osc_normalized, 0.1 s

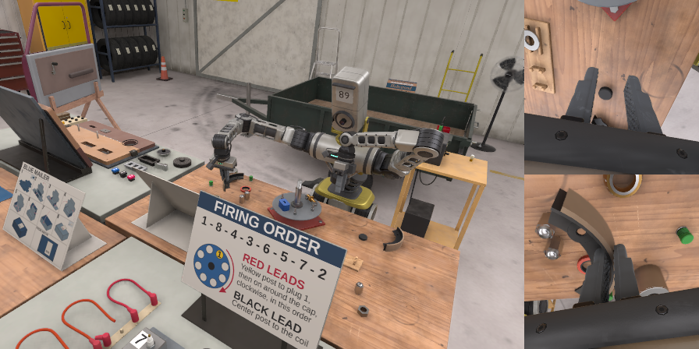R 369 -428 109, -24 -6 -97, 23 -97 0, 7. L 243 70 179, 18 6 -98, -98 6 -18, 29. Base. Camera 1434 422 865, -75 -46 -47, -55 83 6

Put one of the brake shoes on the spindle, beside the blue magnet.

[-0.051, 0.132, 0.027, 0.001, -0.002, -0.079, 1.00, -0.004, 0.148, -0.033, 0.021, 0.034, 0.181, 0.47, 0.000, 0.000, 0.000]
